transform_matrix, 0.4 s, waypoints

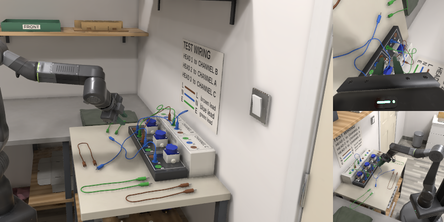R 482 -291 148, 73 11 -67, 63 28 73, 24. Base. Camera -481 -1269 636, 75 59 -31, 63 -78 4
matrix: -0.270 0.625 0.732 0.482 0.953 0.285 0.108 -0.291 -0.141 0.727 -0.673 0.148; gripper: 0.024
base: 0.000 0.000 0.000

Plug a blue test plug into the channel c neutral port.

matrix: -0.789 0.113 0.604 0.492 0.380 0.862 0.335 -0.256 -0.482 0.494 -0.723 0.138
